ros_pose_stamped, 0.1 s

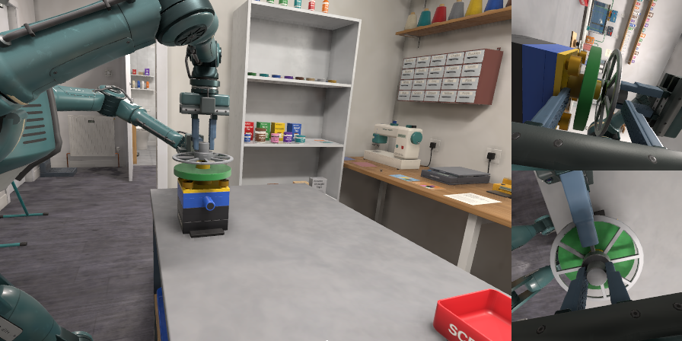R 461 10 206, 0 0 -100, 99 -15 0, 26. L 469 60 157, -15 -99 1, 1 1 100, 75. Base. Camera 203 -714 323, 48 85 -22, 88 -48 6
right_pose: {position: {x: 0.4607, y: 0.0098, z: 0.2056}, orientation: {x: 0.757, y: 0.653, z: -0.002, w: 0.001}}
right_gripper: {position: 0.0263}
left_pose: {position: {x: 0.4691, y: 0.0601, z: 0.1571}, orientation: {x: 0.701, y: -0.048, z: -0.056, w: 0.709}}
left_gripper: {position: 0.0753}
base: {forward: 0.0000, left: 0.0000, turn_left: 0.000}

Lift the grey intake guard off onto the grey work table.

right_pose: {position: {x: 0.4618, y: 0.0088, z: 0.2044}, orientation: {x: 0.757, y: 0.653, z: -0.003, w: 0.000}}
right_gripper: {position: 0.0002}
left_pose: {position: {x: 0.4701, y: 0.0604, z: 0.1530}, orientation: {x: 0.704, y: -0.047, z: -0.056, w: 0.707}}
left_gripper: {position: 0.0760}
base: {forward: -0.0001, left: -0.0001, turn_left: 0.000}
